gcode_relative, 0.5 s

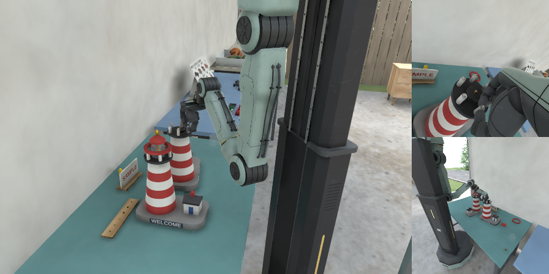R 161 -445 266, 0 -8 -100, 17 -98 8, 0, tips 22 41 128, 25 67 131, 8 53 78, -14 51 70. Base. Camera 475 758 810, -28 -86 -42, -95 30 1

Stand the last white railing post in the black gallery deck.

G91 G1 X0.4 Y-0.8 Z-3.5 A0.0 B0.0 C0.0 S0.0
M100 (thumb) 0.4 -1.0 0.8
M100 (index) -0.7 1.8 1.4
